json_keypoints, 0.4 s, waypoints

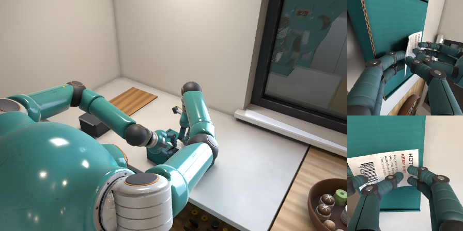R 576 -8 91, 0 4 -100, 100 -8 -1, 7, tips 0 -12 145, 12 12 147, -12 11 146. L 497 6 106, 74 -14 -66, 66 -7 75, 0, tips 0 7 145, 12 -6 147, -12 -5 147. Base. Camera -226 -480 847, 69 46 -56, 56 -83 1
{"right": {"points": [576.6, -12.9, 211.3, 562.9, -6.8, 91.5, 589.3, -9.1, 91.3], "thumb": [0.0, -11.8, 145.0], "index": [11.5, 12.2, 146.7], "middle": [-11.5, 11.3, 146.2]}, "left": {"points": [408.3, 22.8, 185.2, 503.4, 5.8, 113.3, 490.2, 7.2, 98.4], "thumb": [0.0, 7.4, 145.3], "index": [11.5, -6.3, 146.6], "middle": [-11.5, -5.3, 146.8]}, "base": [0.0, 0.0, 0.000]}

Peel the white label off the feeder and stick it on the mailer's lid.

{"right": {"points": [576.6, -14.7, 205.2, 561.8, -6.7, 85.5, 590.3, -9.2, 85.3], "thumb": [0.0, -13.7, 145.9], "index": [11.5, 12.1, 146.1], "middle": [-11.5, 11.4, 146.0]}, "left": {"points": [407.8, 21.8, 185.0, 503.8, 4.6, 114.2, 488.6, 6.2, 97.0], "thumb": [0.0, 11.3, 145.5], "index": [11.5, -10.1, 146.8], "middle": [-11.5, -9.9, 147.0]}, "base": [0.1, 0.3, 0.000]}
